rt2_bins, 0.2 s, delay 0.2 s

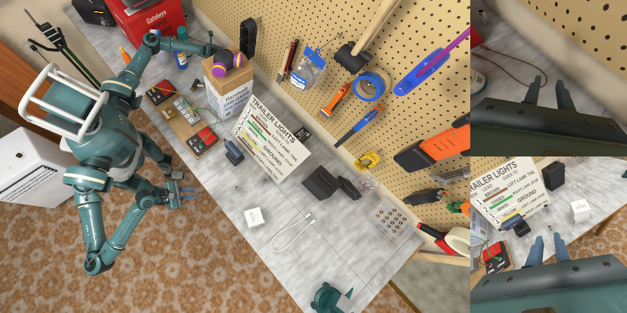R 480 -183 275, 74 35 -57, 41 -91 -2, 22. L 385 771 115, 2 77 -64, 99 -9 -7, 30. Base. Camera 682 -325 1274, -5 32 -95, 99 16 0

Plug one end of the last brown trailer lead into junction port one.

0 128 128 128 128 128 128 205 128 132 118 128 126 128 186 128 128 128
